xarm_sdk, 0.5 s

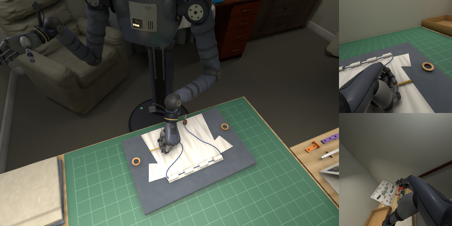R 511 -336 401, 89 41 -19, 43 -89 12, 96, tips 15 -12 123, 21 106 124, 4 106 125, -13 107 122, -28 104 102. L 518 183 20, 29 -37 -88, -78 -62 0, 0, tips 17 -37 106, 19 -53 108, 7 -43 70, -10 -40 62, -21 -39 57. Base. Camera 906 328 817, -59 -16 -79, -26 97 0
right.set_servo_cartesian([510.8, -336.3, 401.4, 146.8, -77.0, 58.3])
right.set_gripper_position(850)
right.move_thumb(14.9, -12.0, 123.1)
right.move_index(21.1, 105.6, 124.2)
right.move_middle(3.9, 106.3, 125.3)
right.move_ring(-12.5, 106.7, 121.6)
right.move_little(-28.2, 104.4, 102.2)
left.set_servo_cartesian([517.6, 182.6, 19.8, 179.9, -28.2, -51.6])
left.set_gripper_position(0)
left.move_thumb(17.5, -36.9, 105.7)
left.move_index(19.0, -53.1, 107.6)
left.move_middle(6.5, -43.2, 70.1)
left.move_ring(-9.6, -40.3, 62.4)
left.move_little(-20.7, -39.3, 56.6)
base.move(0.0, 0.0, 0.0)

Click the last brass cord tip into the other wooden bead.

right.set_servo_cartesian([510.7, -336.4, 401.6, 146.7, -77.0, 58.4])
left.set_servo_cartesian([517.5, 183.4, 40.4, 179.9, -28.2, -51.6])
left.move_thumb(18.4, -39.9, 104.8)
left.move_index(20.0, -50.0, 105.7)
left.move_middle(6.6, -43.3, 66.1)
left.move_ring(-9.5, -41.2, 58.4)
left.move_little(-20.9, -40.4, 52.8)
